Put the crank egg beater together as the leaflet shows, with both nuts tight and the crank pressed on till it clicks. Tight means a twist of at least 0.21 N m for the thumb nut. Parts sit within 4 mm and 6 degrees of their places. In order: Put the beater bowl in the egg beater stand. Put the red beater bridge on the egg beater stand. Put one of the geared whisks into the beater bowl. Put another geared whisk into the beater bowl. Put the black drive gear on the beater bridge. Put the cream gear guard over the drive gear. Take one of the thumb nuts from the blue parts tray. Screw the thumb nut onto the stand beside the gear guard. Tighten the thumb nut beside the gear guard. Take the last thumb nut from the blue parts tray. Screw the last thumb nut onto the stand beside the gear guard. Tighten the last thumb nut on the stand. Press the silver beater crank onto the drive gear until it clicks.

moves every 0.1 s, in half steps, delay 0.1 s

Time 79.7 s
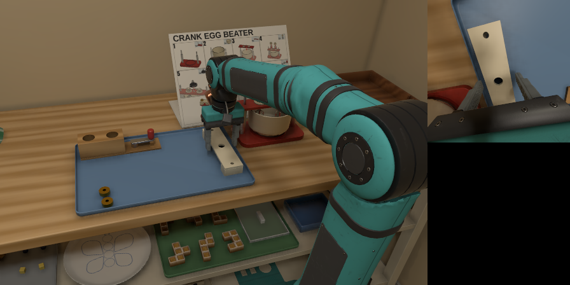C534 R509660475500600501405500468070

hold
hold
R501498498500500500473
hold
hold
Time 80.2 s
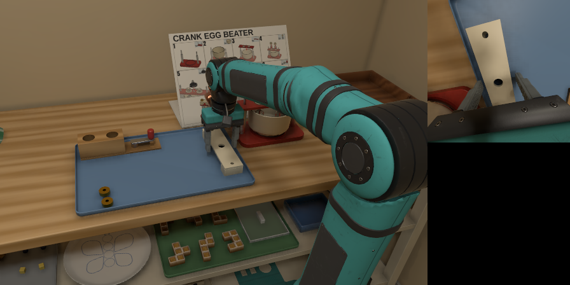C534 R509660475500600500405500468054

hold
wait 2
R501486498
R501472498
R501442498
R502416501500498500500
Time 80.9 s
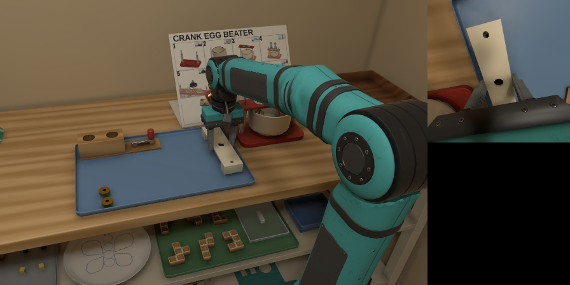C534 R509655475500600500405500468054

R508388506500492500500
R520370514500482500500
R537356528500464500500
R555354541500446500500
R575362556500426500500
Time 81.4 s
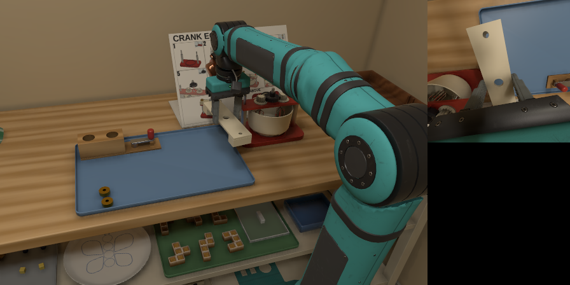C534 R514631479500600501412500453054

R589378567500410500500
R598404576500398500500
R602430578501392498500
R600462577501390498500
R594484572501392498500
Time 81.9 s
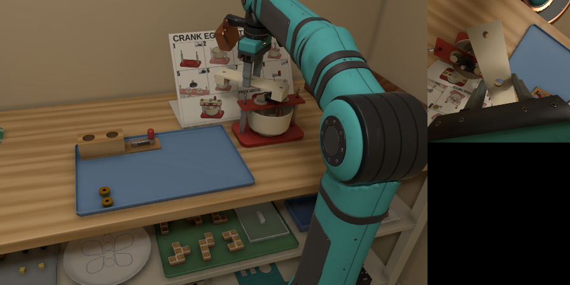C534 R533613494499600500464500407054

R580506563501400498500
R568520552501410498500
R550528539501430498500
R535530524501448498500
R520526514500468500500
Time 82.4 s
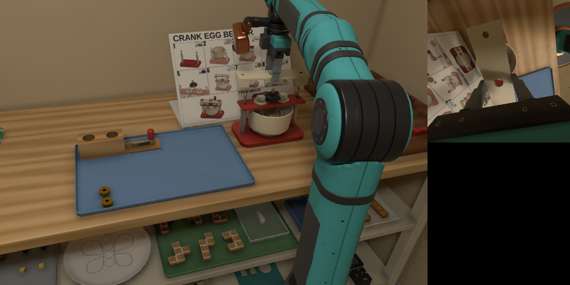C534 R546616504499600500522500403054

R511520505
R504510502500494500500
hold
hold
hold
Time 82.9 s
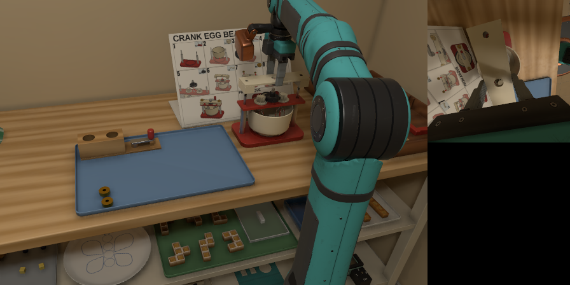C534 R548619505499600500529500404054

hold
R501500498
R501504498
R501508498
R499508497
R499508497
R499508497
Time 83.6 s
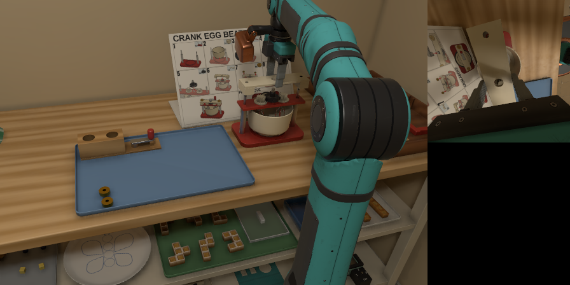C534 R548621506499600500529500404054

R499506497
R499506497
R499506497
R501506498
R501506498
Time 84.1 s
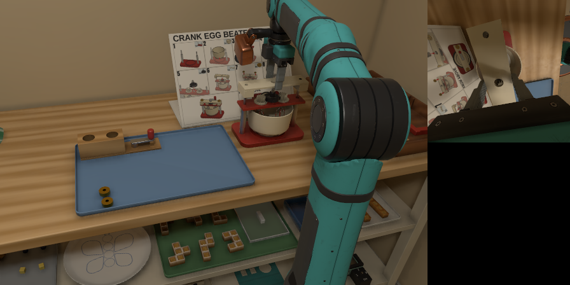C534 R548623505499600500529500404054

R501506498
R499506497
R499506497
R499504497
R501502498
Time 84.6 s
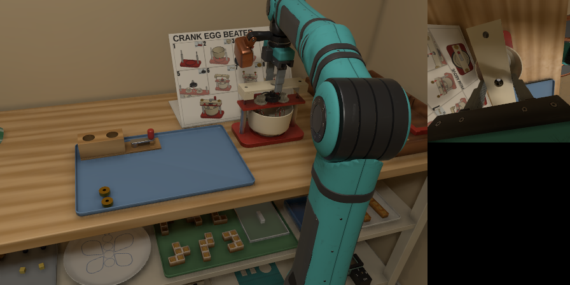C534 R548625505499600500529500404054

hold
hold
hold
R499502497
R499508497
R499516497
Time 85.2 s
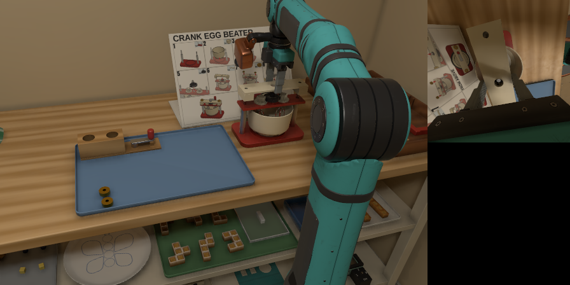C534 R548626505499600500529500404054

R501522498
R501524498
R501522498
R499516497
R499510497
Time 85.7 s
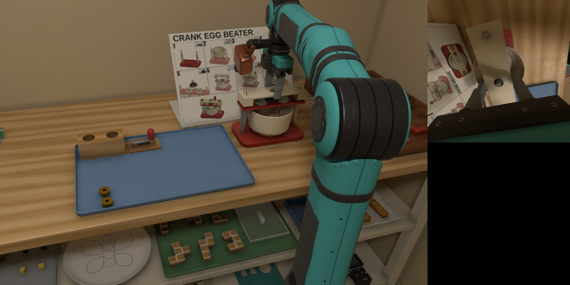C534 R548631505499600500529500404054

hold
hold
hold
R500498500500500500512
hold
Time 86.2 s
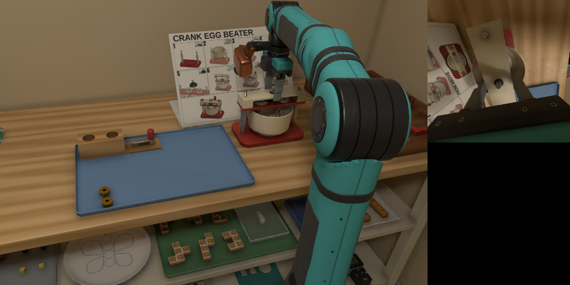C534 R548632506499600500529500404066

hold
hold
R500492496
R500482496
R492468489500498500500
R479458480500496500500
